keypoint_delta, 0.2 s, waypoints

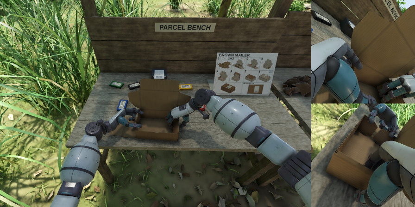R 130 734 536, -1 100 0, -100 -1 10, 36, tips 22 33 152, 30 89 154, 6 90 154. L -94 685 546, 98 19 -5, -5 1 -100, 50, tips 23 -9 153, 21 -105 155, 9 -54 93. Base. Head 0 46. Camera 766, 0 72 70, 100 0 0

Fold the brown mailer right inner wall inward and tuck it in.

R504503501483500502517500498t500504499i500494499m500497499 L501516497500497494501498506t486504498i496497499m500500500 B500500500 E499500
